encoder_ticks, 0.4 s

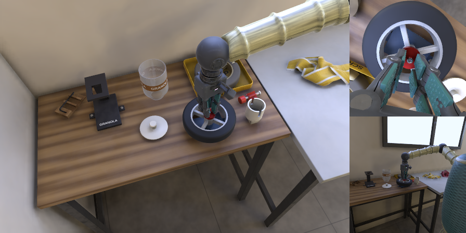R joints 120 51 59 115 105 77 -107, 665 -230 899, 0 1 -100, 27 96 1, 18. Torso joints 521. Camera 349 189 1612, 43 -37 -82, -71 -70 -6
3418,2633,2725,3361,3239,2920,830,18,521

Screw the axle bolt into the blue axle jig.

3392,2632,2760,3362,3230,2937,320,19,519
